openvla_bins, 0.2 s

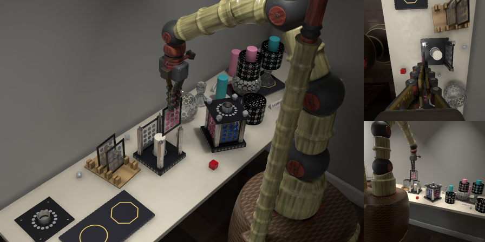R -33 -61 1595, -4 76 65, -74 -46 49, 2. Base. Camera 2056, 5 -76 -65

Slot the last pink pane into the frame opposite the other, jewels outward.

128 129 130 128 128 128 0 128 128 128
